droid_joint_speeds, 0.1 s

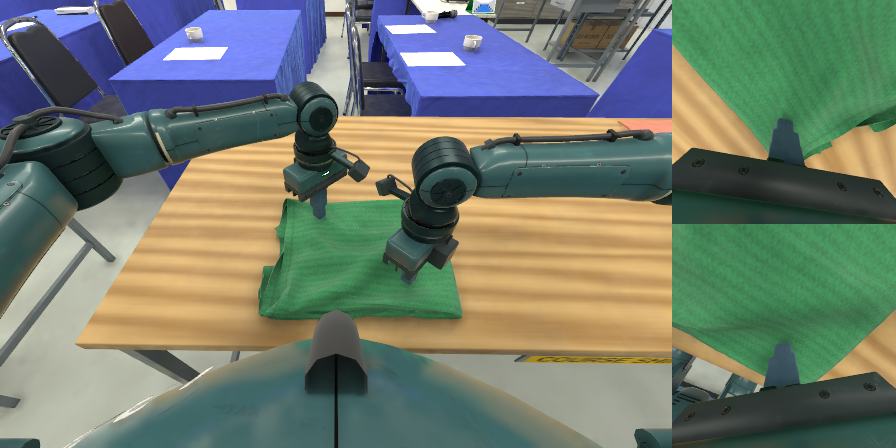R joints 90 40 -97 124 87 -86 40, 346 -122 839, -1 -2 -100, 71 -71 1, 0. L joints 85 17 -89 82 86 -89 -70, 494 34 841, -1 0 -100, -70 71 1, 0. Torso joints 304. Base. Head 0 48. Camera 108 0 1231, 67 0 -74, 0 -100 0

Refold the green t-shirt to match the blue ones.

[0.00, 0.00, 0.00, 0.00, 0.00, 0.00, 0.00, 1.00, -0.02, 0.00, -0.01, -0.01, -0.02, 0.02, -0.01, 1.00, 0.000, 0.000, 0.000, 0.00, 0.00, 0.00]
